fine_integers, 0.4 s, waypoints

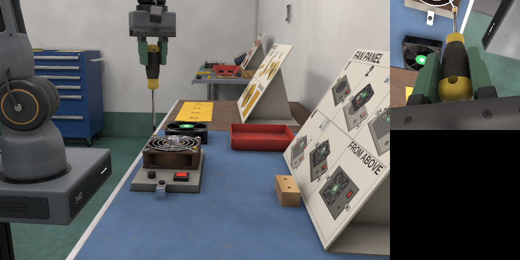R 336 57 239, -1 1 -100, -89 -45 0, 31. Base. Camera 503 -768 288, -8 97 -25, 100 9 1
33564,5728,23917,-26690,16443,245,3130,0,0,0

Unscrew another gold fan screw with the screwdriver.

33722,5590,23876,-26694,16436,245,2174,-1,0,1
